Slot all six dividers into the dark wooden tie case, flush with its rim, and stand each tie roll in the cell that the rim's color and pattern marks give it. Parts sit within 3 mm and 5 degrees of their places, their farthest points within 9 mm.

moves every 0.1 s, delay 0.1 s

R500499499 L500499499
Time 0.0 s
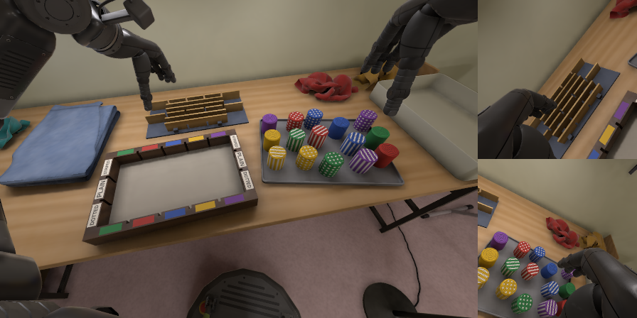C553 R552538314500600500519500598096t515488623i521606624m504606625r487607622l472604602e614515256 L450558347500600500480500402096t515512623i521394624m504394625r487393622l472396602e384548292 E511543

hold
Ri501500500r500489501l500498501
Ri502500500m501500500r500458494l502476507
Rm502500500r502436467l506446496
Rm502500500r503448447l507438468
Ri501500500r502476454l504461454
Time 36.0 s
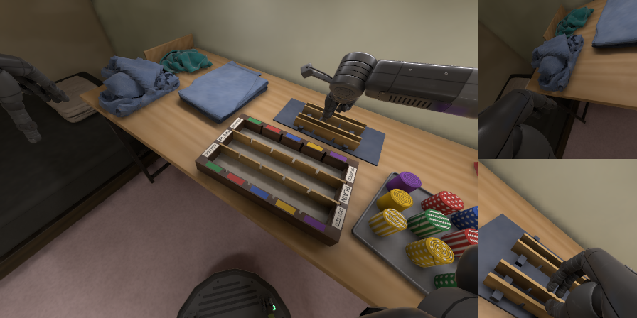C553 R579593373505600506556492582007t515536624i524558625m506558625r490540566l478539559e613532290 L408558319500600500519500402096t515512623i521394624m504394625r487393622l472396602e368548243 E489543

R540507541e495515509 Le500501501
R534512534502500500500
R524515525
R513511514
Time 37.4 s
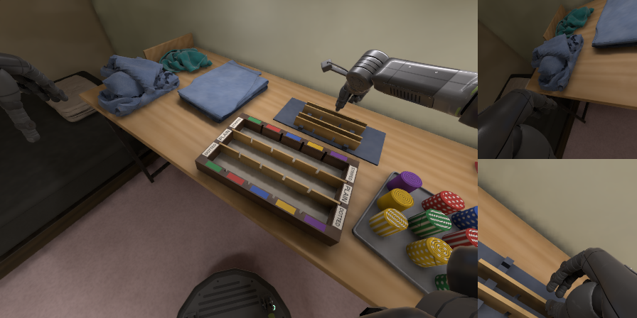C553 R595598390505600508556490582007t515536624i524558625m506558625r490540566l478539559e611538294 L408557319500600499519499402096t515512623i521394624m504394625r487393622l472396602e368548243 E489543

hold
R501504499
R502509499500500499500
R502514499
R501514499
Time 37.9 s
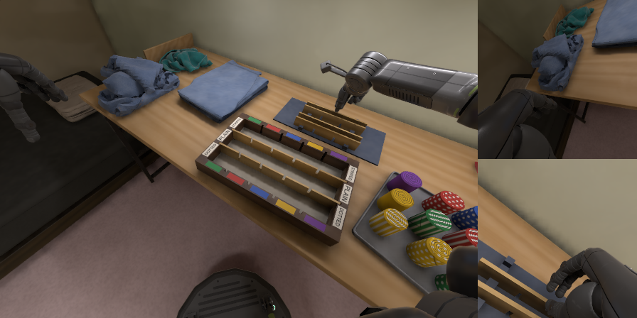C553 R596601390506600508556490582007t515536624i524558625m506558625r490540566l478539559e610539294 L408557319500600499519499402096t515512623i521394624m504394625r487393622l472396602e368548243 E489543

R500513499
R500511499
R500507499
R500504499t500503500i500498500m500497500
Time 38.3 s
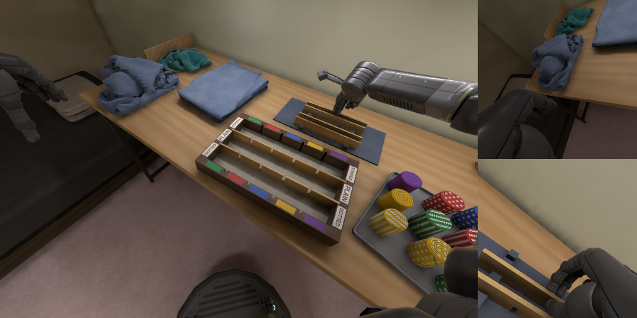C553 R596606390506600508556490582007t515536624i524558625m506558625r490540566l478539559e610541295 L408557319500600499519499402096t515512623i521394624m504394625r487393622l472396602e368548243 E489543

Rt500505500i500496500m500495500
R500500499t500505500m500495500
Rt500501500i500495500m500499500
Rt501507497i499499499m500498498
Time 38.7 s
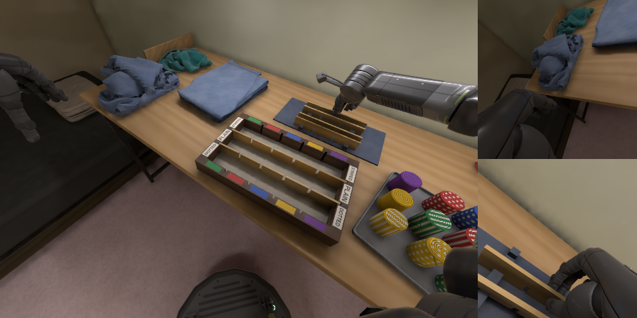C553 R596607390506599508556490582003t515537625i524556625m506555626r490540566l478539559e610541295 L408557319500600500519499402096t515512623i521394624m504394625r487393622l472396602e368548243 E489543

Rt501513495i498496498m499495497r500500498l501501498
Rt502518493i498495497m499493496r500500497
R500499499t502516494i498493497l501501497
R500495499m500492496r500500497
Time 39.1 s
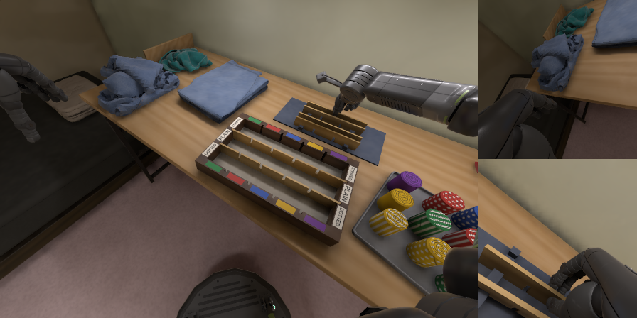C553 R596607390506599508556490582001t515539624i524556625m506556625r490540564l479540558e610541295 L408557319500600499519499402096t515512623i521394624m504394625r487393622l472396602e368548243 E489543

R500487499r500500497l500500498
R500474499t502515495l500500498
R500461499r500500497l500500498e501485496
R495453496500498500500
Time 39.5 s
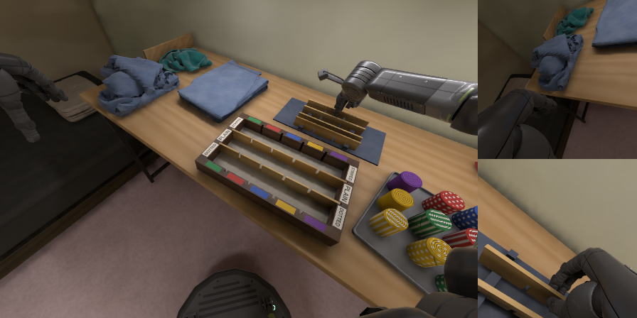C553 R596603390506599508556490582001t515539624i523556625m507555625r490540561l479540555e611540294 L408557319500600499519499402096t515512623i521394624m504394625r487393622l472396602e368548243 E489543

R486450492500493500500r500501497l500501498
R476461486500487500500
R469477482500483500500
R465492480499481500500r499501498l500501498
